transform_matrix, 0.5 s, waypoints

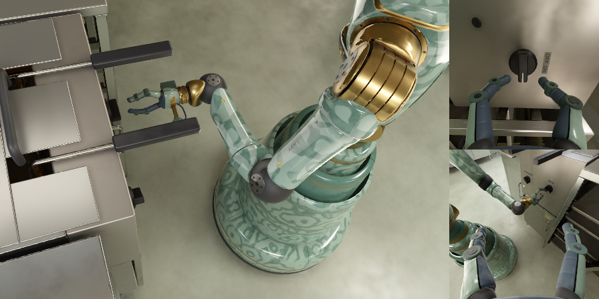R 372 -106 927, -10 88 -47, 99 12 1, 83, tips 0 -49 96, 0 49 97. L 435 240 727, 71 71 0, 1 -1 100, 31, tips 0 22 96, 0 -20 97. Camera 172 623 1514, 6 -44 -89, -89 -43 15
right matrix: -0.061 0.993 -0.101 0.372 0.466 0.118 0.877 -0.106 0.883 0.007 -0.470 0.927; gripper: 0.083; thumb: 0.000 -0.049 0.096; index: 0.000 0.049 0.097
left matrix: -0.707 0.013 0.708 0.435 0.707 -0.013 0.707 0.240 0.018 1.000 0.000 0.727; gripper: 0.031; thumb: 0.000 0.022 0.096; index: 0.000 -0.020 0.097

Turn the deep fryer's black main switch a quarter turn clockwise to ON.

right matrix: -0.062 0.993 -0.101 0.372 0.466 0.118 0.877 -0.106 0.883 0.008 -0.470 0.927
left matrix: -0.707 0.013 0.707 0.384 0.707 -0.013 0.707 0.189 0.018 1.000 -0.001 0.727; gripper: 0.044; thumb: 0.000 0.028 0.096; index: 0.000 -0.027 0.097
